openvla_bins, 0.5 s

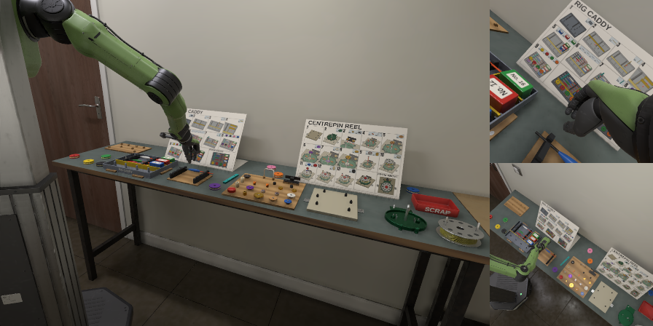R -262 -18 1266, 1 89 46, 24 -45 86, 14, tips 15 32 125, 23 61 126, 6 61 126, -10 40 66. Base. Camera 455, 3 -95 -32

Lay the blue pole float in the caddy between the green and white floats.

129 128 128 128 128 128 36 128 128 128 128 128 128 128 128 128 128 128 128 128 128 97
